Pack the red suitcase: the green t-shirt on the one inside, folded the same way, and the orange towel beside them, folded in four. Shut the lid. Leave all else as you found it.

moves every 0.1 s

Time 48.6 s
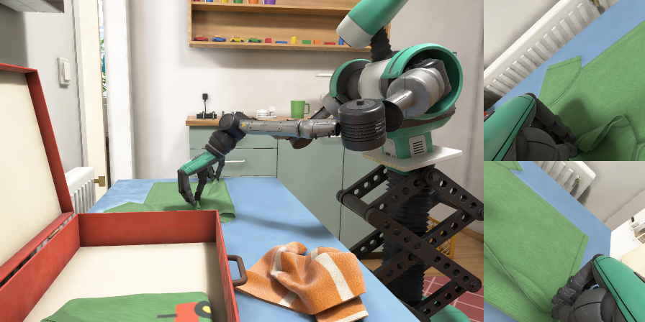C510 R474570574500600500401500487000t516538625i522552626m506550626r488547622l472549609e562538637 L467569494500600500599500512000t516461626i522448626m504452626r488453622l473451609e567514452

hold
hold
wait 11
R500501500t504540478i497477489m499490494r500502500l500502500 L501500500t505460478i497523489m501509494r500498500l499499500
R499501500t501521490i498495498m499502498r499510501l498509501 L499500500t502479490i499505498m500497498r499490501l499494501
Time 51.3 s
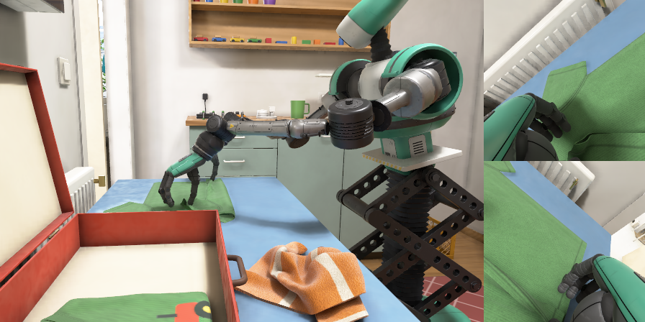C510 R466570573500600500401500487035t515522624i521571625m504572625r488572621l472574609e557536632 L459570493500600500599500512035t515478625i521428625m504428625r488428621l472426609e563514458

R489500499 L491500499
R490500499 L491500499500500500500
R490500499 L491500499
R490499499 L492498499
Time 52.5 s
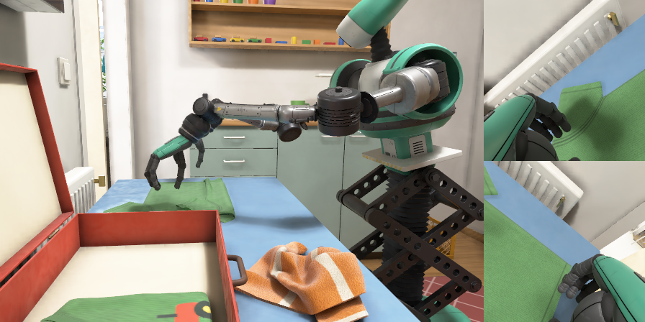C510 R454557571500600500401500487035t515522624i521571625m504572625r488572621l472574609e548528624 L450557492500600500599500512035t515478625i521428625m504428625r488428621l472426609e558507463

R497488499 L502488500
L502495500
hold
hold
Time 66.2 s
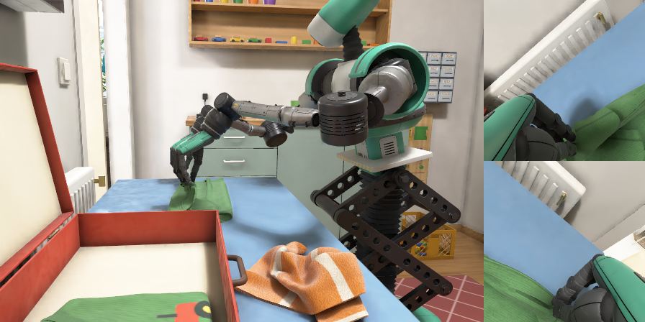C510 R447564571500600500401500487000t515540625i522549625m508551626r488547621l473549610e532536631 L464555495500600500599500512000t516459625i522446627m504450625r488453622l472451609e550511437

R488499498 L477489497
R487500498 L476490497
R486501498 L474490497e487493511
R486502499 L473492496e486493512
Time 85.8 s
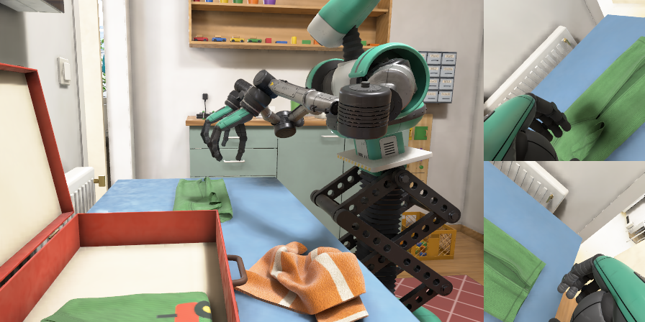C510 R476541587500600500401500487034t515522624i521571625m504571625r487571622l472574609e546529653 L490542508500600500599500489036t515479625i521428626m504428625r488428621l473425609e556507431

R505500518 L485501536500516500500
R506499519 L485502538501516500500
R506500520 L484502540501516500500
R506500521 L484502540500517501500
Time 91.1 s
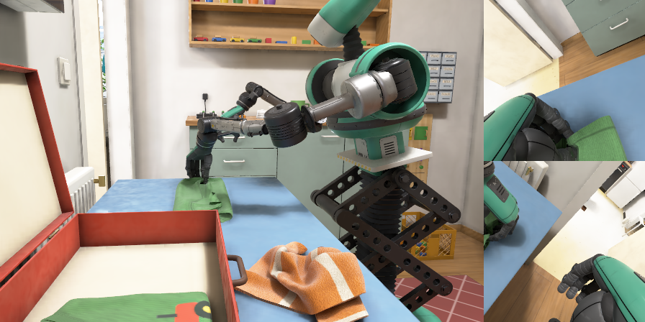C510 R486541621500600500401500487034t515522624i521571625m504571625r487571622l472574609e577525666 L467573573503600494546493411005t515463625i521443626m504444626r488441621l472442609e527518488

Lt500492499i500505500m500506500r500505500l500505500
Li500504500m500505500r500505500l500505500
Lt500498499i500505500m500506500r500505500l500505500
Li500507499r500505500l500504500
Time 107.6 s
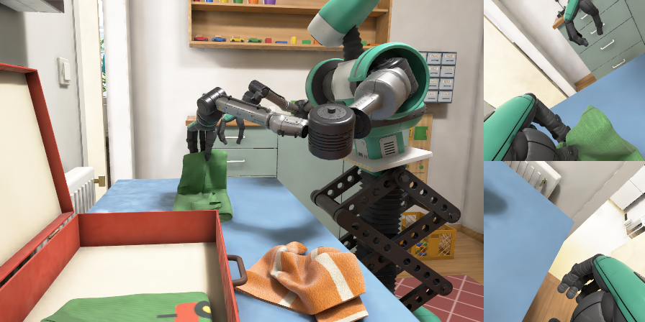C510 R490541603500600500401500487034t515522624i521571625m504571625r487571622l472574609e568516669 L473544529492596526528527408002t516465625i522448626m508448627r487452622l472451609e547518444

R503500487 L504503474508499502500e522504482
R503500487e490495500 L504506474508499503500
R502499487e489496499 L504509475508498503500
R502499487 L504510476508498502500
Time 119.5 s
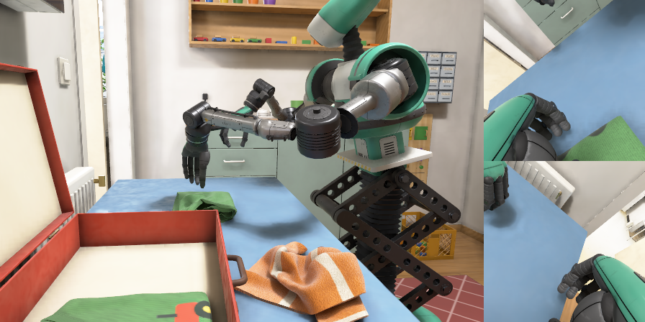C510 R493541584500600500401500487034t515522624i521571625m504571625r487571622l472574609e552525659 L470562519500600495516495401040t515481624i521426625m504426625r487425621l472423609e540519451

L500506501499500500500
L501510501
L500511502499499499500
L500513501499499499500e499501502
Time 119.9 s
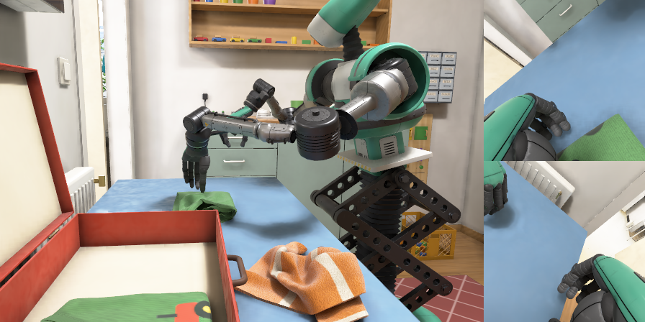C510 R493541584500600500401500487034t515522624i521571625m504571625r487571622l472574609e552525659 L471566519501600494517494402040t515481624i521426625m504426625r487425621l472423609e540520452

L500513502499499500500
L500513501
L500512502499500500500
L500510501
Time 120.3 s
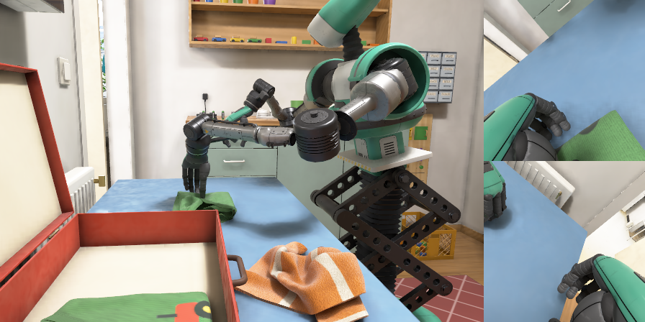C510 R493541584500600500401500487034t515522624i521571625m504571625r487571622l472574609e552525659 L470572520501600492517492402040t515481624i521426625m504426625r487425621l472423609e540521453

L500508501499499500500
L500506501499499500500
Lt500499500
hold
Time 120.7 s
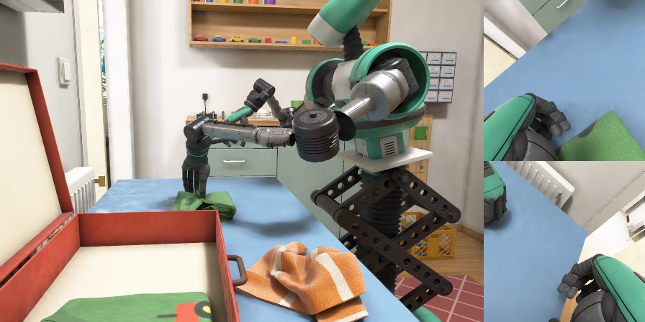C510 R494541584500600500401500487034t515522624i521571625m504571625r487571622l472574609e552525659 L470573520501600491518491402041t515482624i521426625m504426625r487425621l472423609e540521454

L501503499
Lt500497500
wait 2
Lt501497500
hold
Lt501496500
Lt501495500i500503500m500504500r500503500l500503500
L500503498i500505500m500505500r500505500l500505500
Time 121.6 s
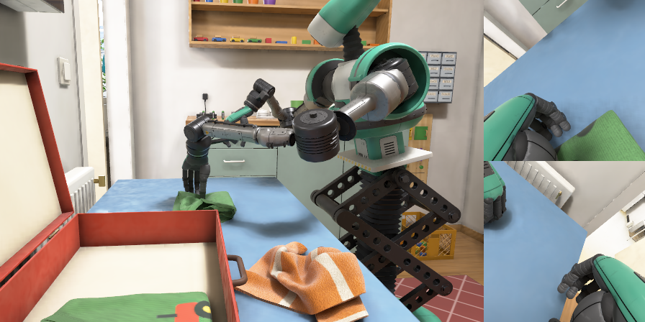C510 R494541584500600500401500487034t515522624i521571625m504571625r487571622l472574609e552525659 L470573520501600491518491402038t515481624i521428625m504428625r487426621l472425609e540521454

L500503497t501495500m500505500l500505500
L501503496t500495500i500505500m500505500r500505500l500505500
L501503496t500495500i500505500m500505500r500504500l500505500
L501504496t500495500i500505500m500505500r500504500l500505500
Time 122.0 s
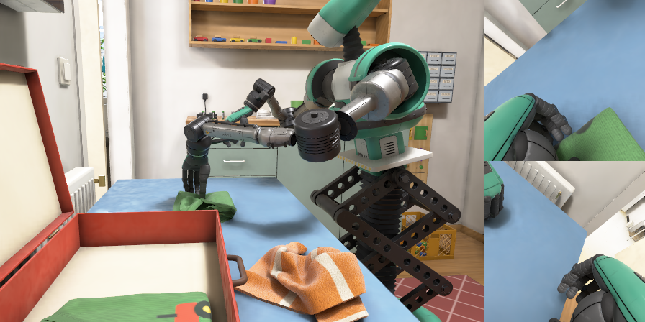C510 R494541584500600500401500487034t515522624i521571625m504571625r487571622l472574609e552525659 L471572519501600491518491402028t515477624i521434625m504435625r487432621l472431609e540521453

L501504495t500495500i500505500m500505500r500504500l500505500
L501504495t500495500i500505500m500505500r500504500l500505500
L501504495t500495500i500505500m500505500r500504500l500505500
L500504495t500495500i500505500m500505500r500504500l500505500
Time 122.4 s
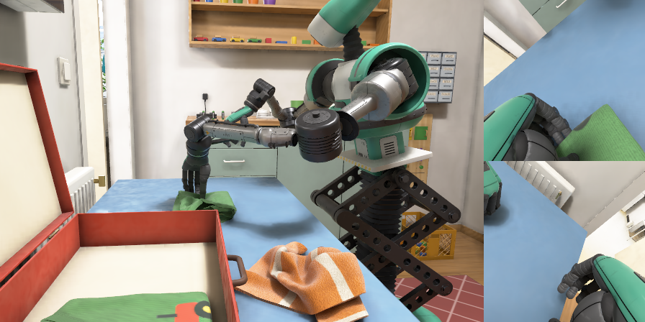C510 R494541584500600500401500487034t515522624i521571625m504571625r487571622l472574609e552525659 L471572517501600491518491402018t515473624i521439626m504440626r487437621l472437609e541521452

L500504495t500495500i500506500m500506500r500504500l500505500
L501504495t500495500i500506500m500506500r500505500l500505500
L501504495t500495500i500506500m500507499r500505500l500505500
Lt500494500i500508499m500508499r500505500l500505500
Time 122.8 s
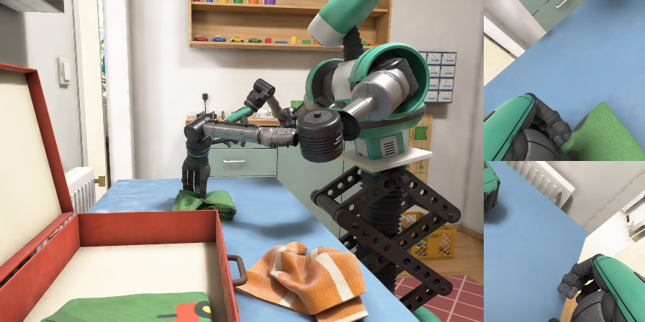C510 R494541584500600500401500487034t515522624i521571625m504571625r487571622l472574609e552525659 L471572516501600491518491402009t515468625i521444627m504445627r487443621l472444609e542521452

Lt500499499i500509498m500508498r500505500l500506500
Li500508498m500507499r500505500l501506500
Lt501481494i499511496m500506497r500508500
Lt504466486i498517492m501509494
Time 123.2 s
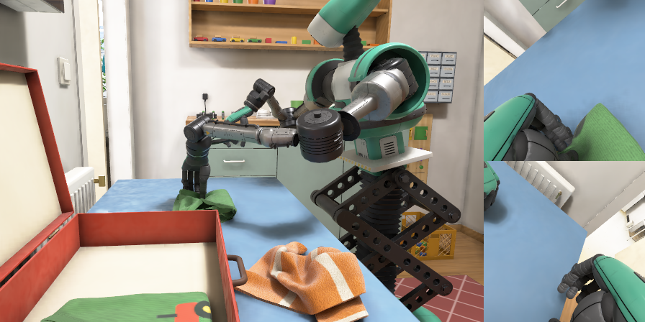C510 R494541584500600500401500487034t515522624i521571625m504571625r487571622l472574609e552525659 L471572516501600491518491402003t515468624i521450626m504450626r487450622l473450609e542521451

Lt505457479i498522489m501511493
Lm501511493
Li497523488
Lt506460479i498525488m503513493
hold
Lt506460479
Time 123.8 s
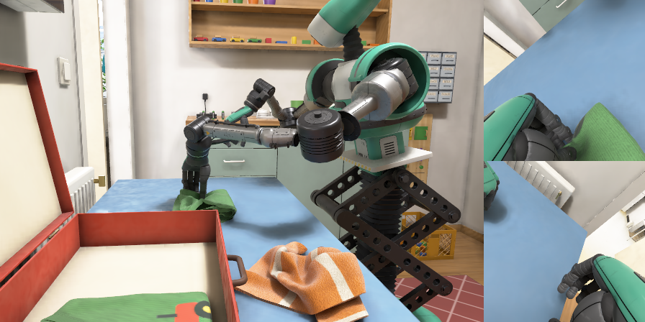C510 R494541584500600500401500487034t515522624i521571625m504571625r487571622l472574609e552525659 L471572516501600491518491402001t515464624i521448626m502450626r487452622l473451609e542521451

Lt506459478i497526487
Lm504513493
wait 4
L500503498
L501499498502500500500
L501493497503500500500
L501487496504500501500
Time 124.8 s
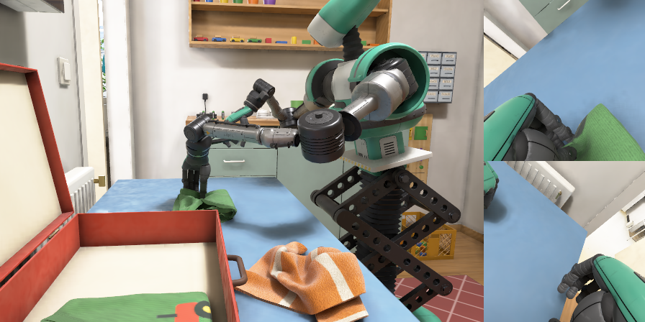C510 R493541584500600500401500487034t515522624i521571625m504571625r487571622l472574609e552525659 L471571516501600493518493402000t515464624i522449626m501450626r487452622l473451609e542521451

L500482496504500501500m504514493
L501479495505500501500
L501477495504500500500t506459478
L501477493503500500500
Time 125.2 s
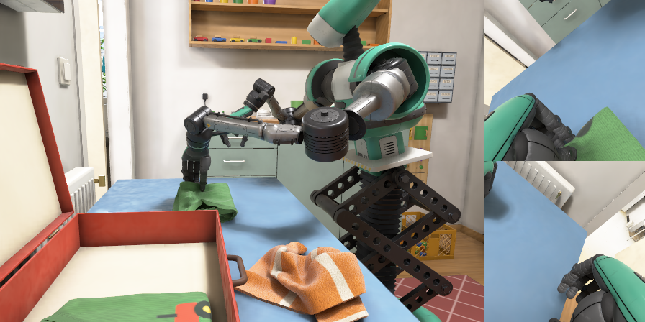C510 R493541584500600500401500487034t515522624i521571625m504571625r487571622l472574609e552525659 L471565514500600499518499402000t515464624i522449626m502449627r487453622l473451609e544520448

L501476492
L502477491e501488492
L501477490
L501480489
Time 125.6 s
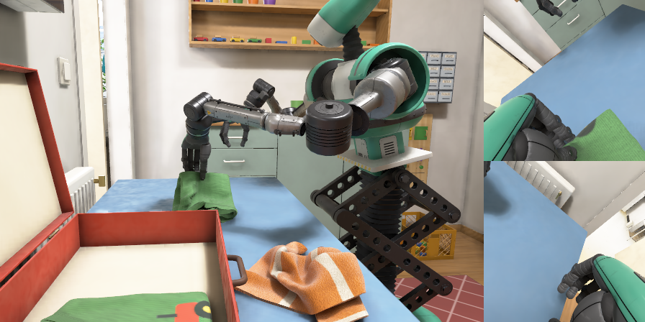C510 R493541584500600500401500487034t515522624i521571625m504571625r487571622l472574609e552525659 L472554510500600500518500402000t515464624i522449626m503449627r487453622l473451609e545516445

L501482490
L502485491
L502487492
L501492495
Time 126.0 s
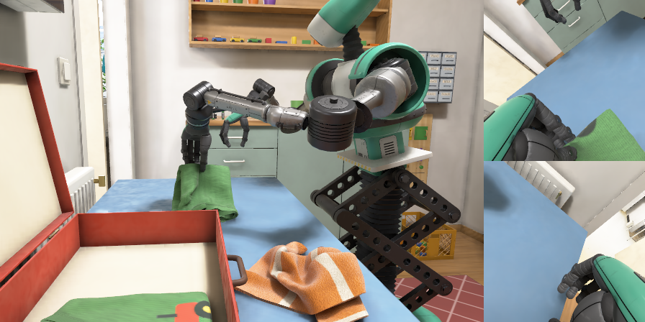C510 R493541584500600500401500487034t515522624i521571625m504571625r487571622l472574609e552525659 L472549507500600500518500402000t515464624i522449626m503449627r487453622l473451609e545513443

hold
hold
hold
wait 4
L501496496
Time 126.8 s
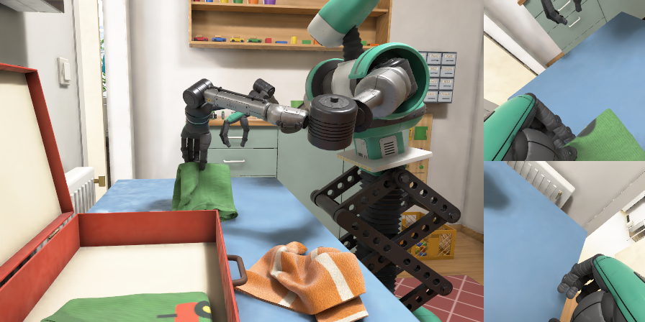C510 R493541584500600500401500487034t515522624i521571625m504571625r487571622l472574609e552525659 L472547506500600500518500402000t515464624i522449626m503449627r487453622l473451609e545513442

L501493493
L501490490
L501490491
L502489490
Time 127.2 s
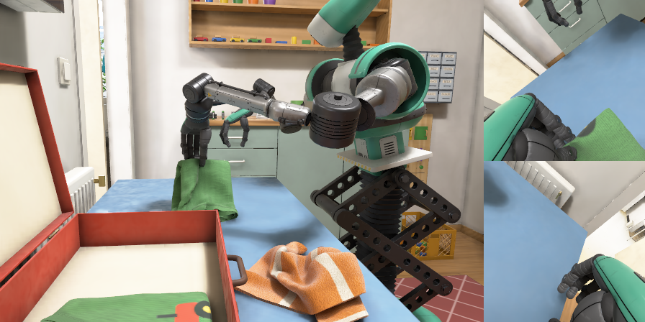C510 R493541584500600500401500487034t515522624i521571625m504571625r487571622l472574609e552525659 L473544502500600500518500402000t515464624i522449626m503449627r487453622l473451609e546512441

L502489490
L502488488
L501487488
L502486488
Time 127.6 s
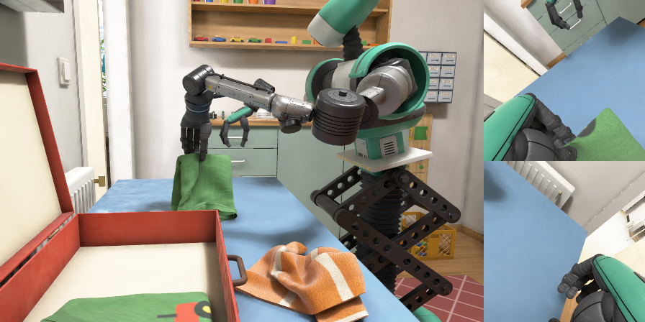C510 R493541584500600500401500487034t515522624i521571625m504571625r487571622l472574609e552525659 L473540498500600500518500402000t515464624i522449626m503449627r487453622l473451609e548510439

L502486488
L502485487
L502484486
L502483486
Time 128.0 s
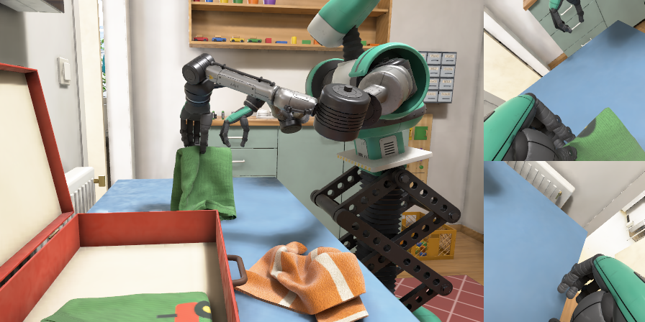C510 R493541584500600500401500487034t515522624i521571625m504571625r487571622l472574609e552525659 L474533492500600500518500402000t515464624i522449626m503449627r487453622l473451609e549508437

L502482486
L502481486500498500500
L502480485500497500500
L503478484500496500500
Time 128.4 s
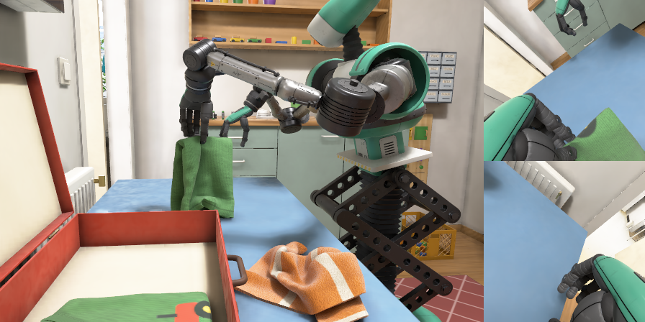C510 R493541584500600500401500487034t515522624i521571625m504571625r487571622l472574609e552525659 L475526487500600500520500402000t515464624i522449626m503449627r487453622l473451609e550505436

L503477483500496500500e505488493
L503477484500496500500
L502477485499496499500
L502478486500496499500
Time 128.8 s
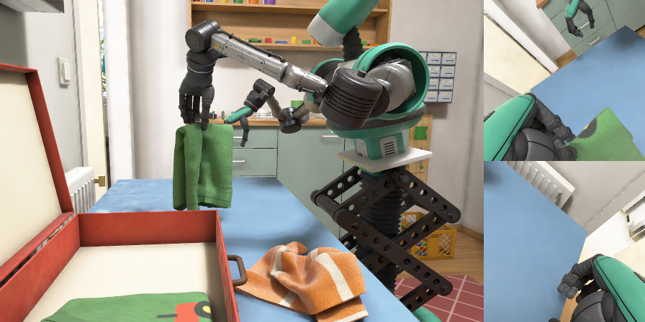C510 R493541584500600500401500487034t515522624i521571625m504571625r487571622l472574609e552525659 L476517480500600500526500403000t515464624i522449626m503449627r487453622l473451609e552501433

L501481488500495500500
L501485490500493501500
L501486492500490501500
L501488494501488501500
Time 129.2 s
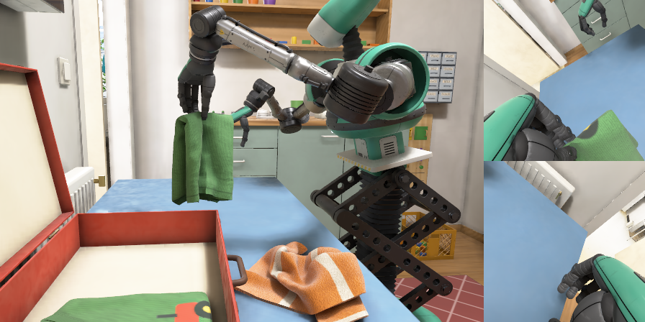C510 R493541584500600500401500487034t515522624i521571625m504571625r487571622l472574609e552525659 L476511476499600500536501407000t515464624i522449626m503449627r487453622l473451609e553498432

L500489495501487501500t506459478
L500490495501486501500
L500489494501486501500
L501490495502486501500
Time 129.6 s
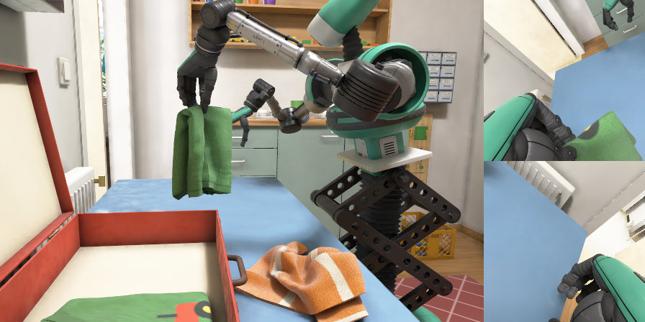C510 R493541584500600500401500487034t515522624i521571625m504571625r487571622l472574609e552525659 L476507474498600502553503415000t515464624i522449626m503449627r487453622l473451609e557497429

L500490496502486501500
L500492496501486501500
L500492496501486501500
L500493496501486501500e510494494
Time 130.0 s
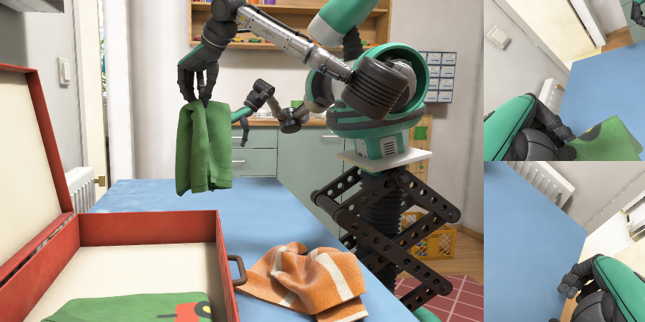C510 R493541584500600500401500487034t515522624i521571625m504571625r487571622l472574609e552525659 L476503473496600503569505428000t514464624i522449626m503449627r487453622l473451609e561496427

L500493497501487501500
L500493497501487501500
L500494498501487501500
L500495498501487501500
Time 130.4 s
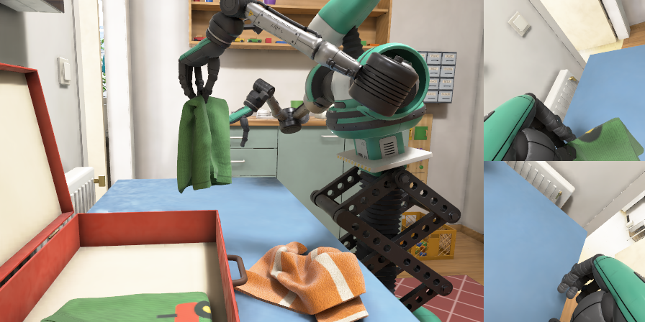C510 R493541584500600500401500487034t515522624i521571625m504571625r487571622l472574609e552525659 L475501472494600504581507441000t514463624i522449626m503449627r487453622l473451609e564495425

L500495498501487501500
L500496498501487501500
L500496498501487501500
L500497498500487501500
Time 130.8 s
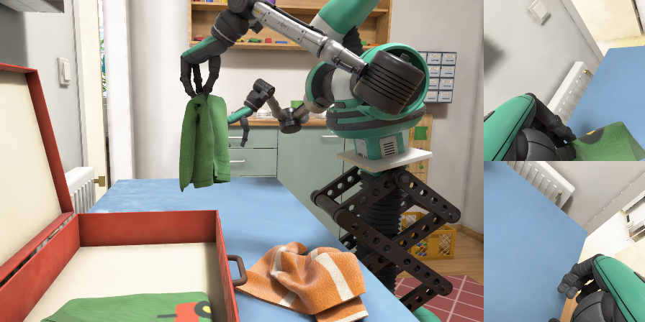C510 R493541584500600500401500487034t515522624i521571625m504571625r487571622l472574609e552525659 L475500471492600504590509457000t514463624i522449626m503449627r487453622l473451609e566494424

L499496499500488502500
L499497499500488501500
L499497499500489501500
L499497499500489501500
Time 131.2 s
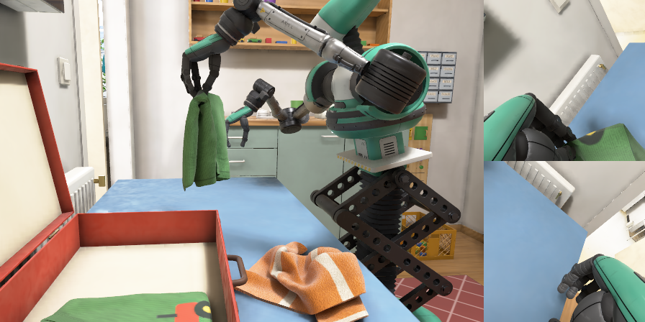C510 R493541584500600500401500487034t515522624i521571625m504571625r487571622l472574609e552525659 L475499470490599503595510472000t514463624i522449626m503449627r487453622l473451609e567493424

L499497499500489501500
L500498499500489501500
L500498499500490501500
L499498500500490501500
